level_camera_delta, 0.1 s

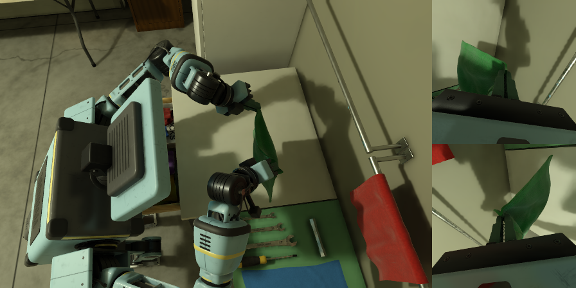R 152 770 308, 64 60 48, -64 76 -10, 4. L 117 768 512, 76 64 13, 63 -77 10, 3. Base. Camera 1212, -1 90 45, 100 1 0

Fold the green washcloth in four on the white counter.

R496497499499499499501 L496498500500500500498
